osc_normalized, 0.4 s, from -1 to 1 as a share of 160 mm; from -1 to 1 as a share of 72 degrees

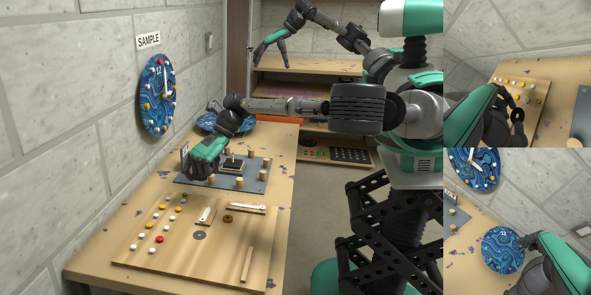R 478 -208 296, 0 0 -100, 100 0 0, 96, tips 15 -12 123, 21 106 124, 4 106 125, -13 107 122, -28 104 102. L 592 311 74, 1 0 -100, -63 -77 -1, 13, tips 17 -29 106, 17 -69 107, 6 -44 67, -10 -40 60, -21 -39 54. Base. Camera 349 1050 528, 23 -88 -42, -97 -25 0

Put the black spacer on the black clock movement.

[0.000, 0.000, 0.000, 0.000, 0.000, 0.000, -1.00, 0.000, 0.000, 0.000, 0.000, 0.000, 0.000, 0.000, 0.000, 0.000, 0.000, 0.000, 0.000, 0.000, 0.000, 0.000, -0.140, -0.676, 0.032, 0.000, 0.000, 0.000, 1.00, 0.006, -0.007, 0.001, 0.006, 0.008, -0.002, 0.000, -0.007, -0.018, 0.001, -0.005, -0.009, -0.001, -0.007, -0.013, 0.000, 0.000, 0.000]
